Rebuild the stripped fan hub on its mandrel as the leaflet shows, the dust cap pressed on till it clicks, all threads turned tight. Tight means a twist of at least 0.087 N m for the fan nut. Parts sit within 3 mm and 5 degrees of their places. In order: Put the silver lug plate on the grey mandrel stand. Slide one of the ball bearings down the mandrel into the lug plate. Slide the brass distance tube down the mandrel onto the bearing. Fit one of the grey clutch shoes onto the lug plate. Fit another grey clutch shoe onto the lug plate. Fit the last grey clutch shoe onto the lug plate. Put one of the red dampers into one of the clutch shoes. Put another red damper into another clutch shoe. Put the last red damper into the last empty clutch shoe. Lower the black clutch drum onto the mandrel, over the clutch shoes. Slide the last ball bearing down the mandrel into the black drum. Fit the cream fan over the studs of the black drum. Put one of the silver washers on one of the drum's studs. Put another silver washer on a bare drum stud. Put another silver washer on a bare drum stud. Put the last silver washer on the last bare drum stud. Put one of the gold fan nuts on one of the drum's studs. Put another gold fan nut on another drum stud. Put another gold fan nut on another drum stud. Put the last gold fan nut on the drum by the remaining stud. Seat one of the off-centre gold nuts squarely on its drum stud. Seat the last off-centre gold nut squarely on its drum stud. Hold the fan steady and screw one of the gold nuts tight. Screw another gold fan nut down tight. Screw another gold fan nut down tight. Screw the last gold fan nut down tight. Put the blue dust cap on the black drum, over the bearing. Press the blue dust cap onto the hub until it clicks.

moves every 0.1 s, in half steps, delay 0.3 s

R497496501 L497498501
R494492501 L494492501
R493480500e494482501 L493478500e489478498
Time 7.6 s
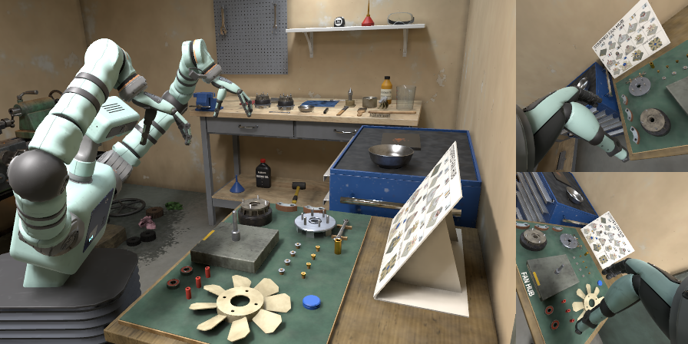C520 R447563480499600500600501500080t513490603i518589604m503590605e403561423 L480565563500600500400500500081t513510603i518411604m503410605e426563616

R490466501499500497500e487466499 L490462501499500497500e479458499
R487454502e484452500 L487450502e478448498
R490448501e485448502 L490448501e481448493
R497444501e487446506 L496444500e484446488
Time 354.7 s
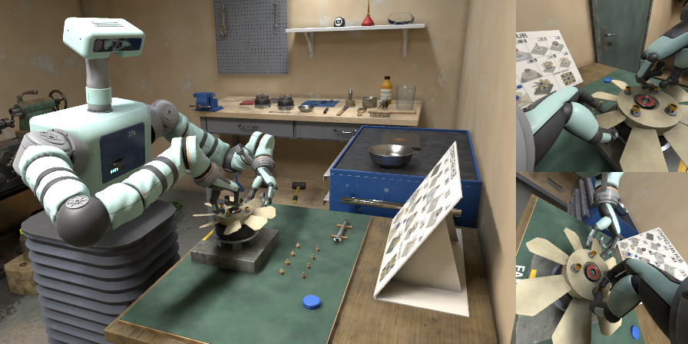C520 R478616495499600499585502552005t515527590i515551592m506537553e419584423 L496620517454576455430500572020t513484605i513438606m505464561e474618616

R498498503500394500500m500500506
R498498503500400500500m500500505
R498498503500438500500m500500504
R498496503499478502500
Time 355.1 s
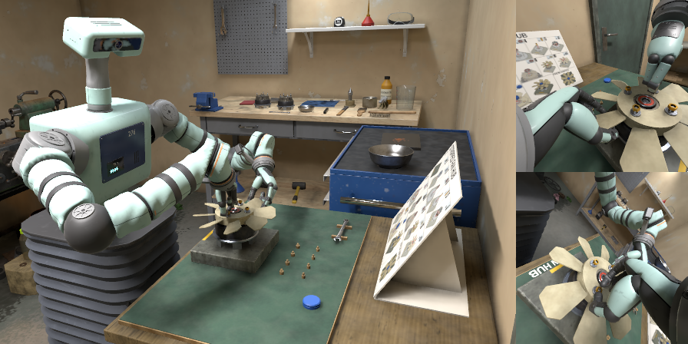C520 R478616495500600500520500598005t515527590i515552591m506537557e421588425 L496620517454576455430500572020t513484605i513438606m505464561e474617616

Rm500500502
hold
Rt500502500i500497500
Rt500504500i500495500
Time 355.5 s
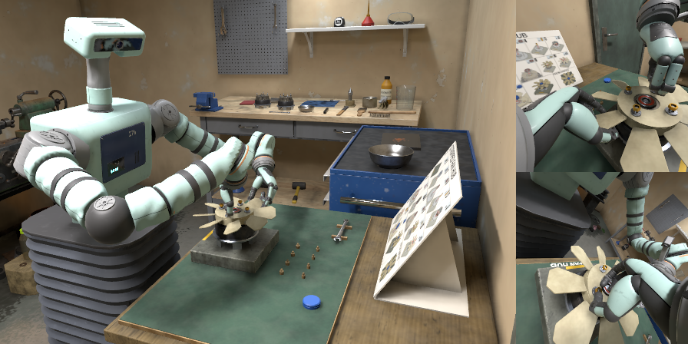C520 R479616495500600500482500598005t515527590i515552591m506537561e428587431 L496620517454576455430500572020t513484605i513438606m505464561e474617616

Rt500504500
Rt500503500i501495500
Rt500499500i500499500
Rt500501498i500497498m500500499
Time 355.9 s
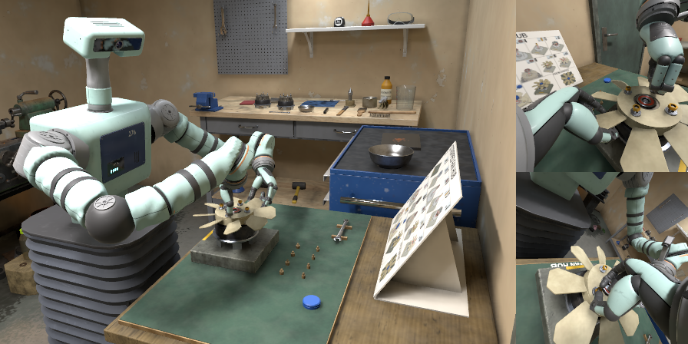C520 R478616495500600500482500598001t515529590i515549592m506537562e428587431 L496620517454576455430500572020t513484605i513438606m505464561e474617616

Rt501502498i501497497m500500497
R497498498500506500500t501504499i501496498
R497498498500518500500t501504499i501495498m500500497
R497498498500548500500t501505498m500500497
R497498498501576498500i501494497
R498498496501590498500t500506497i501493496m500500497e457506467
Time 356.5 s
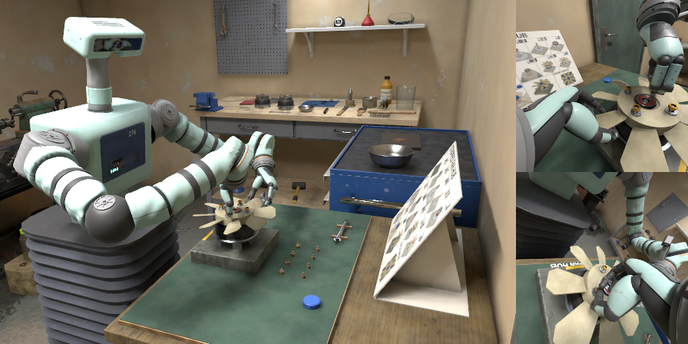C520 R478616495500600500484500599000t515529590i516548592m506537560e428587431 L496620517454576455430500572020t513484605i513438606m505464561e474617616

R497498498501592498500
R497498498501592498500
R497498498501592498500m500500498e489482487
R497498498501594498500
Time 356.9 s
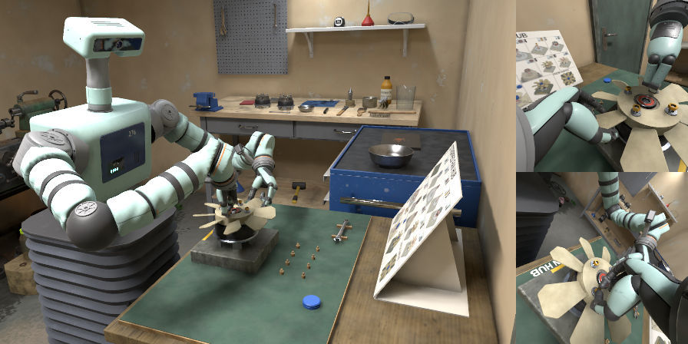C520 R479616495499600500534501594000t515530590i515548592m506537557e421588425 L496620517454576455430500572020t513484605i513438606m505464561e474617616

R496498500501594498500
R496498500501594498500m500501498
R497498501500592500500
R496498502500592500500
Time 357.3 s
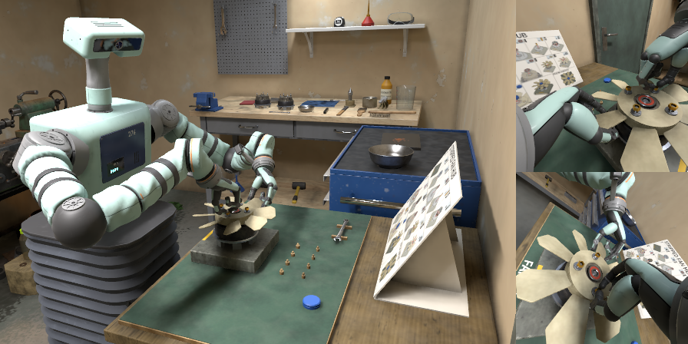C520 R478616495499600499587501549000t515530590i515548592m506537555e418583422 L496620517454576455430500572020t513484605i513438606m505464561e474618616

R496496502501586498500
R497496501499554497500
hold
hold
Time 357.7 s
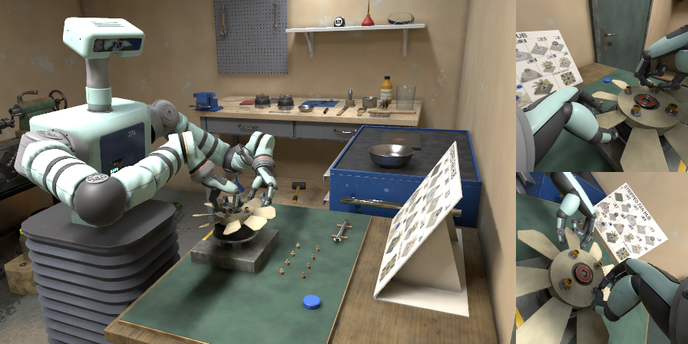C520 R478616494499600500598501481001t515530590i515548592m506538553e428574429 L496620517454576455430500572020t513484605i513438606m505464561e474618616

hold
R497496501500486500500t501503499i501497498e491522492
R496496502500466500500t499500500i500499500
R496498502499434502500t500499500i500501500
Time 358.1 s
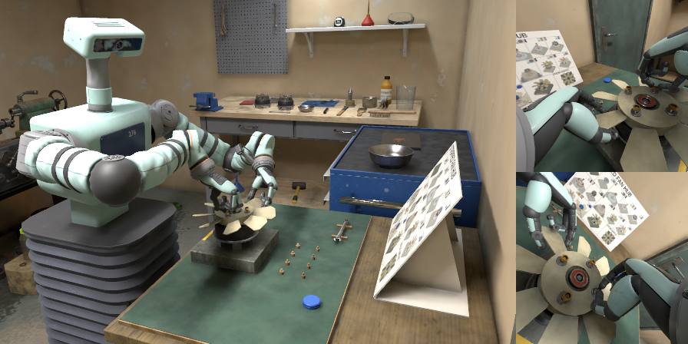C520 R478616494500600500591500458001t514530590i515548592m506538553e432569433 L496620517454576455430500572020t513484605i513438606m505464561e474618616

R497498501499406502500t500498500i500502500
R498498499500394500500t500497500i500503500
R498498499501394498500t500498500
R500498500501394498500i499502500m500499502e469536486
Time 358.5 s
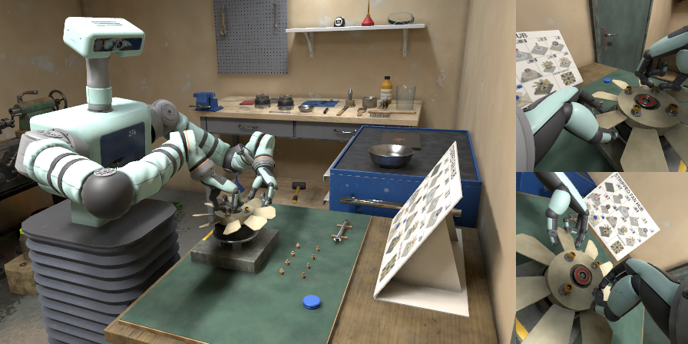C520 R478616495499600500599501485001t514529590i515548592m506538553e428575429 L496620517454576455430500572020t513484605i513438606m505464561e474617616

R502498501503392499500m500499505
R499498502502392501500
R499498502500394500500m500500505e533516530
R500498504502394501500m500500505
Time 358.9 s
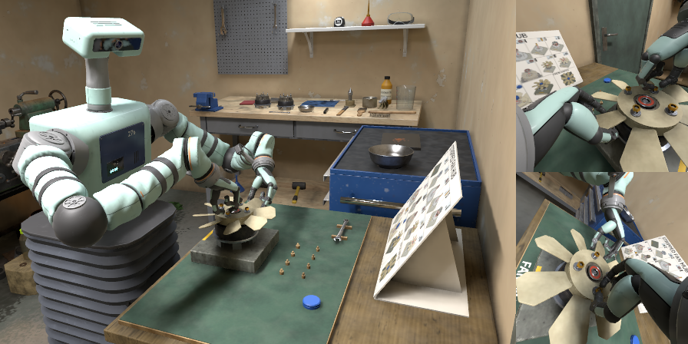C520 R478616495499600499579501561005t514527590i515551592m506538553e418584422 L496620517454576455430500572020t513484605i513438606m505464561e474617616

R498498503502400501500
R498496503500438500500
Rm499500501
hold
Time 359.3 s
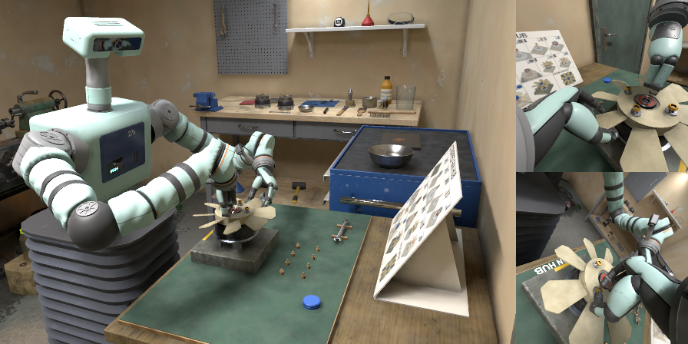C520 R478616495500600500509500600005t514527590i515552592m506537559e423588427 L496620517454576455430500572020t513484605i513438606m505464561e474617616

Rm500500501
Rt500502500i500497499m500500501
Rt501504500i501494499
Ri501495500
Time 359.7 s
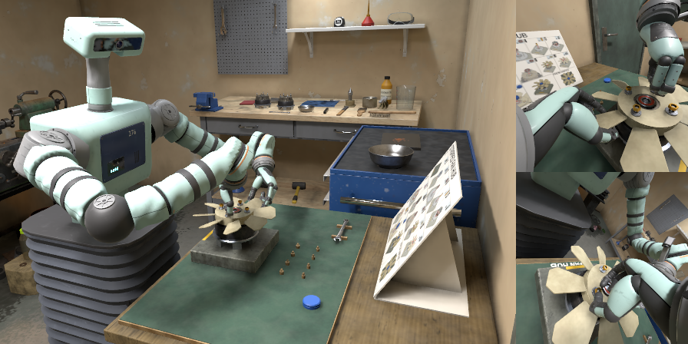C520 R478616495500600500482500598005t514527590i515552592m505537562e428587431 L496620517454576455430500572020t513484605i513438606m505464561e474617616

Rt500503500i500495500
Rt500499500i500499500
R496498500500498500500t500501498i500498498m500500499
R498498499500500500500t501503498i501497497m500500498
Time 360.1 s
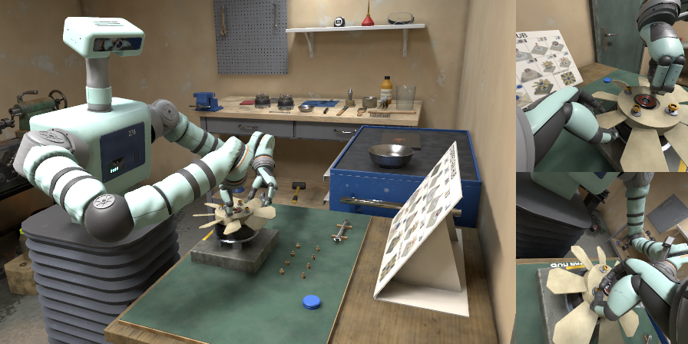C520 R478616495500600500482500598001t515529590i515548592m505536562e428586431 L496620517454576455430500572020t513484605i513438606m505464561e474617616

R498498499500506500500t501504499i501496498m500500497
R498498499500516500500t500504499i501495498
R497498498500548500500t500505498m500500497
R497498498500578500500i501494497
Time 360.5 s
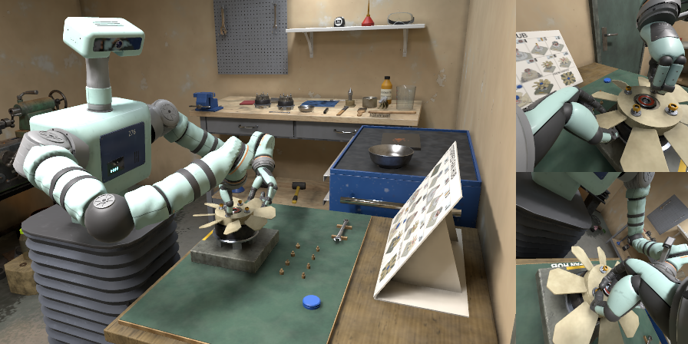C520 R478616495500600500482500598001t515529590i515548591m505536561e428586431 L496620517454576455430500572020t513484605i513438606m505464561e474617616

R497498498500590500500t501506497m500500497e458504465
R497498498501592498500
R497498498501592498500
R496498500501592498500m500500498
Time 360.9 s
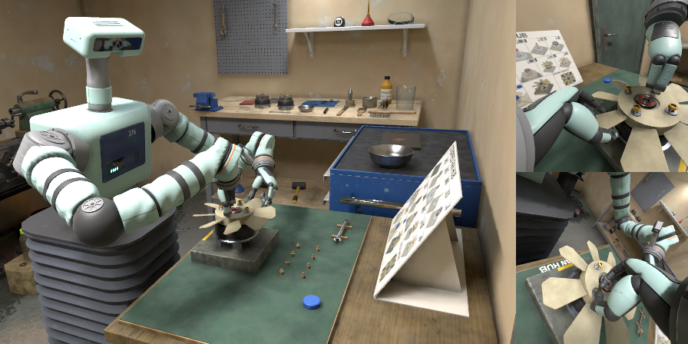C520 R478616495500600499516501599000t514529590i516548592m505537558e423587426 L496620517454576455430500572020t513484605i513438606m505464561e474617616

R496498500501594498500e504484500
R496498500501594498500
R494498501501594498500m500501498
R494498501501592498500
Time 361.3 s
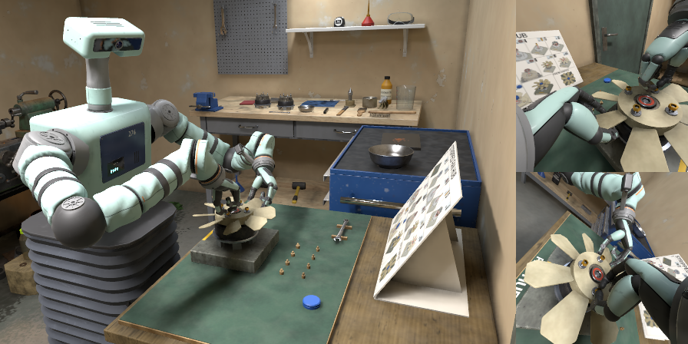C520 R478616495499600499577501564000t515529590i516548592m505537556e418583422 L496620517454576455430500572020t513484605i513438606m505464561e474617616

R496498502500592500500
R496496502500586500500
R496496502498554499500
hold
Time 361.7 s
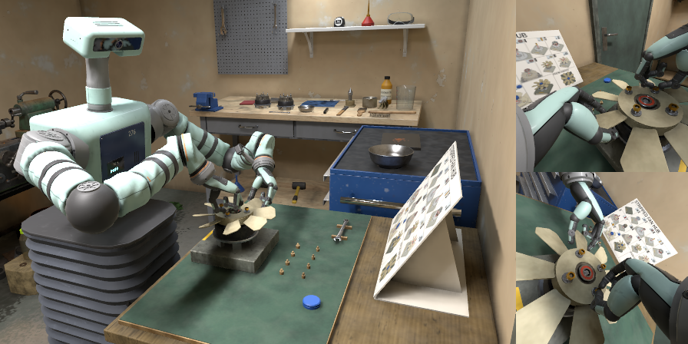C520 R478616494500600500600501498001t515530590i516548592m505537554e425577426 L496620517454576455430500572020t513484605i513438606m505464561e474617616

hold
hold
R497496501500486500500t501504498i501495497
R497496501500464500500t500501499i500498499
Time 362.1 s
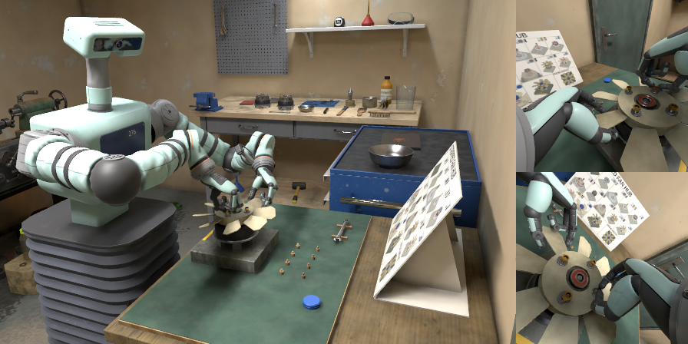C520 R478616495500600500591500458001t514530590i516548592m505538553e432568433 L496620517454576455430500572020t513484605i513438606m505464561e474617616

R497496501500434500500t500499500i500501500
R498498499500408500500t500498500i500502500
R498498499500396500500t500498500i500502500
R498498499500394500500t500498500i500503500e452544471
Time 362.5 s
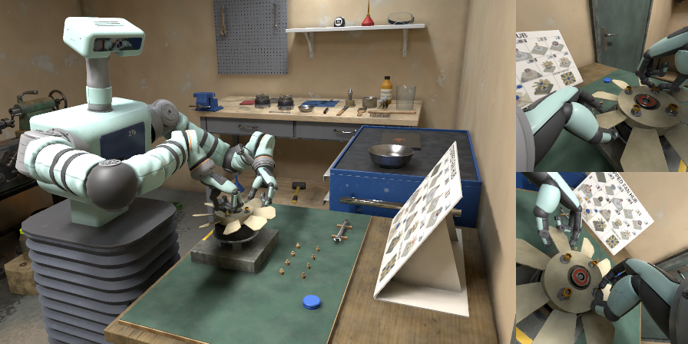C520 R478616495499600500595501470001t515529590i516548592m505538553e430571431 L496620517454576455430500572020t513484605i513438606m505464561e474617616

R500498500501394498500m500499502
R500498500503394499500i499502500m500499504
R499498502502394501500m500500505
R500498504502394501500m500500505e533520530
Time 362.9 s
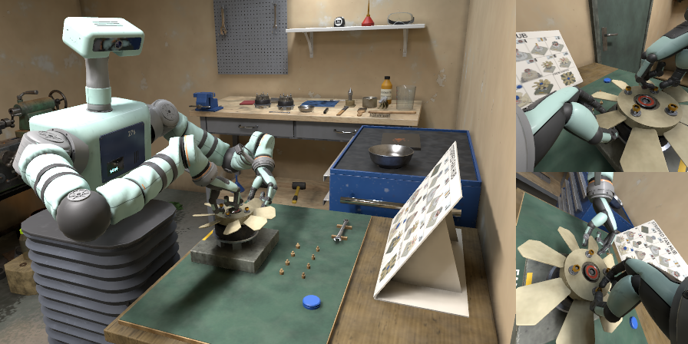C520 R478616495499600499590502544004t515528590i516550592m505538553e419582422 L496620517454576455430500572020t513484605i513438606m505464561e474617616

R500498504502394501500m500500505
R498498503500400500500m500500502
R498496503500438500500m500500502
Rm500500502
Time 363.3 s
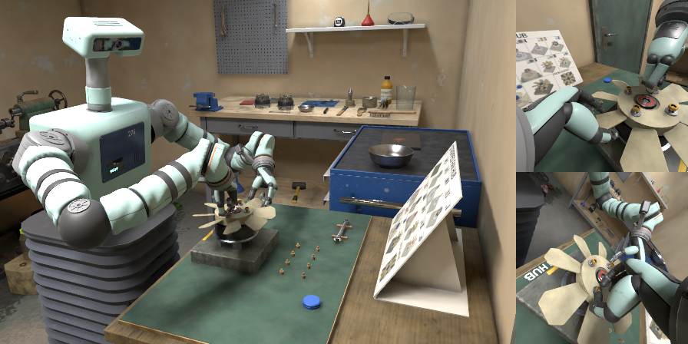C520 R478616495500600499530501595005t515527590i515552592m505537558e421586425 L496620517454576455430500572020t513484605i513438606m505464561e474617616

hold
hold
Rt500502501i500497500
Rt500504501i501495500
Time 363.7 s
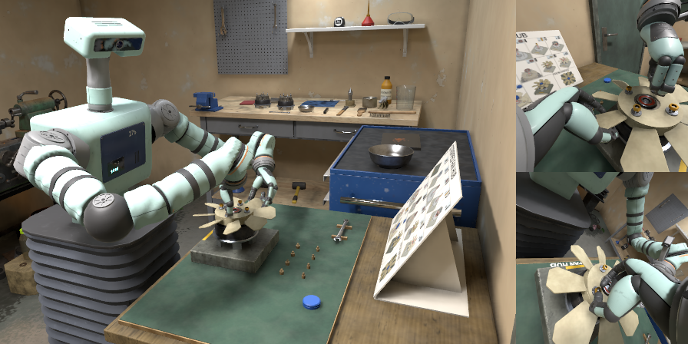C520 R478616495500600500483500598005t515527590i515552592m505536561e427586431 L496620517454576455430500572020t513484605i513438606m505464561e474617616

Rt500504500i501495500
Rt500504500i501494500
Rt500499499i500499499
Rt500501499i500497498m500500499
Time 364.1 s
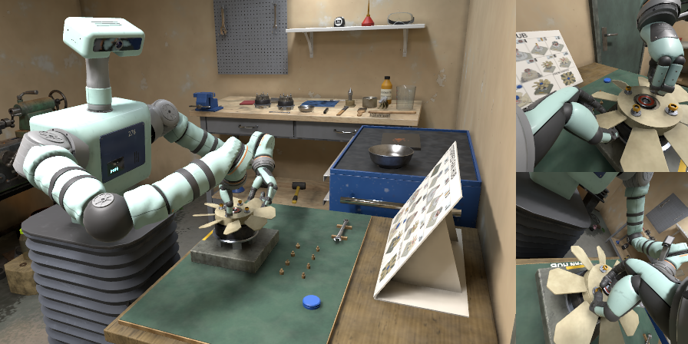C520 R478616495500600500483500599002t515528591i515550592m505536562e428586431 L496620517454576455430500572020t513484605i513438606m505464561e474617616

Rt501503498i501496497m500500498
R497498498500504500500m500500497
R497498498500516500500t501504498i501495497m500500497
R497498498500548500500t501505498i501494497m500500497
R497498498500578500500i501493497m500500497
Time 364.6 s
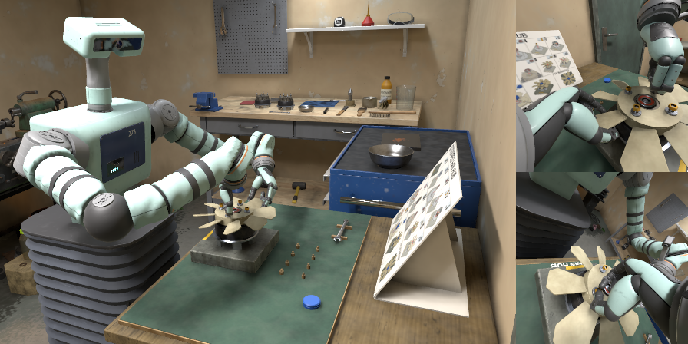C520 R478616495500600500483500599000t515529590i515548592m505536562e428586431 L496620517454576455430500572020t513484605i513438606m505464561e474617616

R497498498501590498500t501506498e460502466
R497498498501592498500t501506497m500500497
R497498498501592498500
R496498500501592498500e488482488
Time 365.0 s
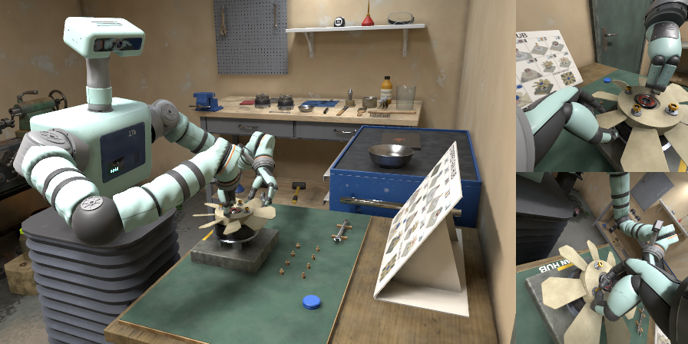C520 R478616495499600499518501598000t515530590i516548592m505537558e422586426 L496620517454576455430500572020t513484605i513438606m505464561e474617616

R496498500501592498500m500500498
R496498500503592499500
R496498500501592498500
R494498501500592500500m500501499
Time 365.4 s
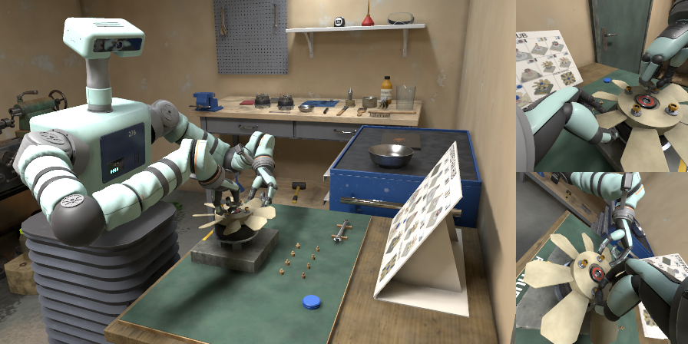C520 R478616495499600499577501564000t515530590i516548592m505537555e418582421 L496620517454576455430500572020t513484605i513438606m505464561e474618616

R496498502500592500500
R496498502499588497500
R496496502499554497500
R497496501498518499500
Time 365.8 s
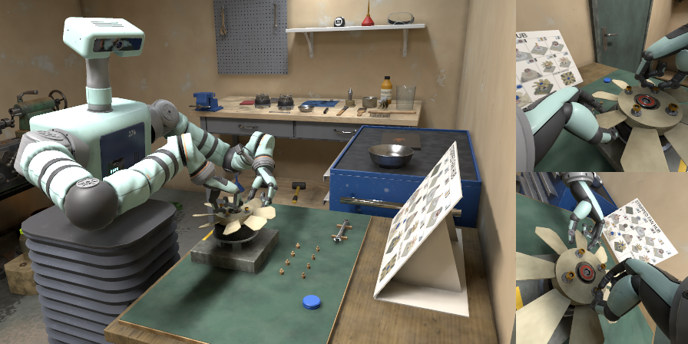C520 R478616494499600500600501498000t515530590i516548592m505537553e425575426 L496620517454576455430500572020t513484605i513438606m505464561e474617616

hold
hold
R497496501500484500500t501504498i501495497
R497496501500464500500t500502499i500498499e475540475
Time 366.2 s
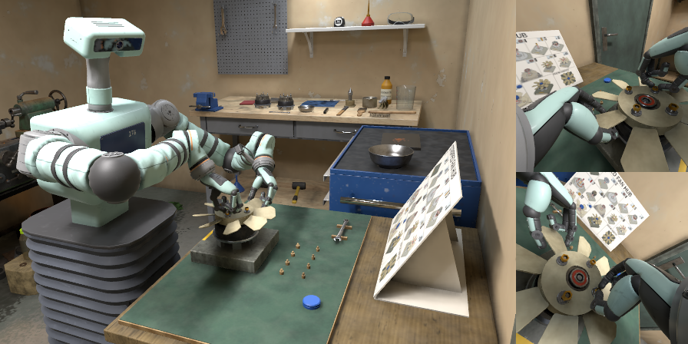C520 R478616494500600500591500458001t515530590i516548592m505538553e432567433 L496620517454576455430500572020t513484605i513438606m505464561e474617616

R497498501500434500500t500499500i500501500
R497498501500408500500t500498500i500502500
R498498499500396500500t500497500i500503500
R498498499500394500500t500497500i500503500
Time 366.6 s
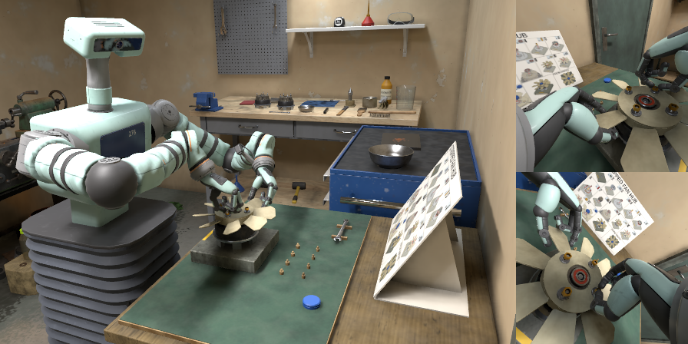C520 R478616494500600500595500470001t515529590i516548592m505538553e430570431 L496620517454576455430500572020t513484605i513438606m505464561e474617616

R500498500501394498500t500499500e470534484
R502498501503394499500i499502500m500499503
R500498500502394501500m500500505
R499496502500394500500m500500505e532518529
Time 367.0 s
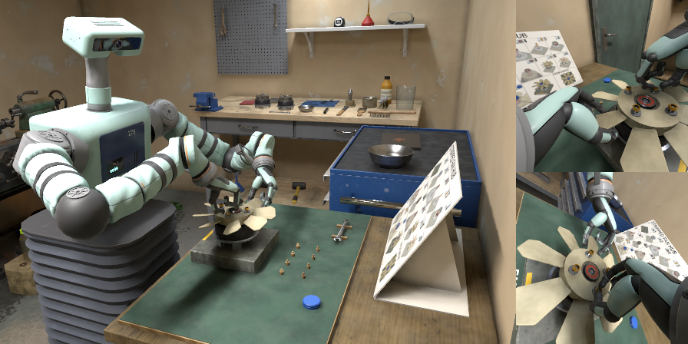C520 R478616495499600499590502544004t515527590i516551592m505538553e419580422 L496620517454576455430500572020t513484605i513438606m505464561e474617616

R498498503500394500500m500500505
R497498505502400501500m500500504
R498496503502438501500m500499504
R498498503499478502500
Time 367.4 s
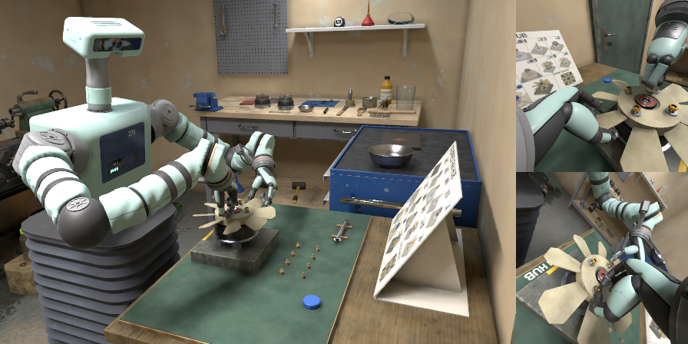C520 R478616494500600499530501595005t515527590i515552592m505537557e420585424 L496620517454576455430500572020t513484605i513438606m505464561e474617616

Ri500500499
R496496500
Rt500502500i500496500
Rt500504500i500495500
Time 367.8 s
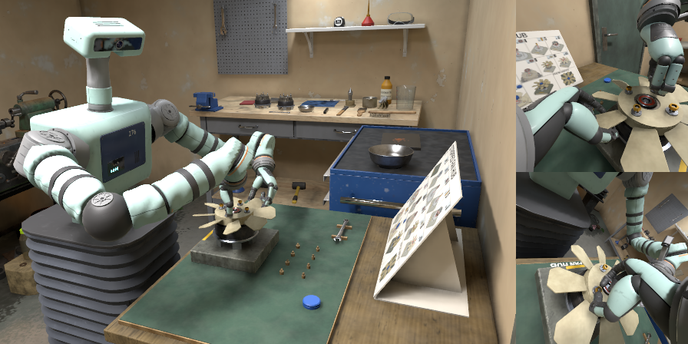C520 R478616495500600500483500598005t515527590i515553592m505536562e427585430 L496620517454576455430500572020t513484605i513438606m505464561e474617616

Rt500504500
Rt500503500i501495500
Rt500498500i500499500
Rt500501499i500497498
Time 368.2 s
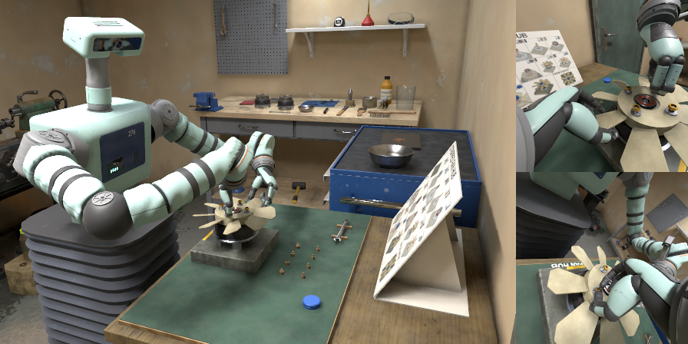C520 R478616495500600500483500598002t515528590i515550592m505536562e428585431 L496620517454576455430500572020t513484605i513438606m505464561e474617616

Rt500502498i500496497m500500498
R498498499501506498500t500503498i501496497m500500497
R498498499501516498500t500505498i501494497
R498498499500546500500m500500497
R498498496500578500500i501493497m500500497
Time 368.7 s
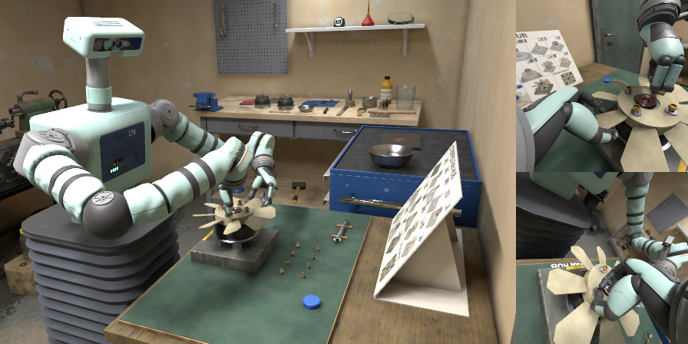C520 R478616495500600500483500598000t515530590i515548592m505536562e428585431 L496620517454576455430500572020t513484605i513438606m505464561e474617616

R498498496500590500500
R497498498500592500500m500500497e467494473
R497498498501592498500t501506497
R496498500501592498500
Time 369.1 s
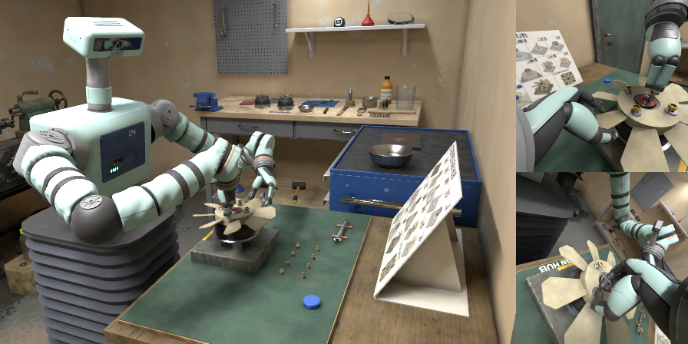C520 R478616495500600499518501598000t515530590i515548592m505536558e422585426 L496620517454576455430500572020t513484605i513438606m505464561e474617616

R496498500501592498500m500500498
R496498500501592498500
R494498501501592498500
R494498501501592498500
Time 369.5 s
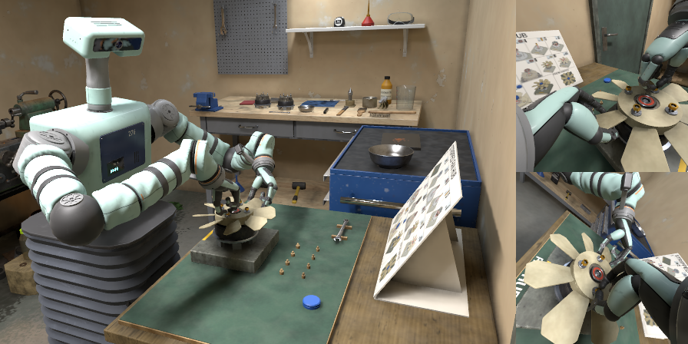C520 R478616495499600499577501564000t515530590i515548592m506536555e417581421 L496620517454576455430500572020t513484605i513438606m505464561e474617616

R496498502500594500500m500501499
R496496502500586500500
R497496501498554499500
hold
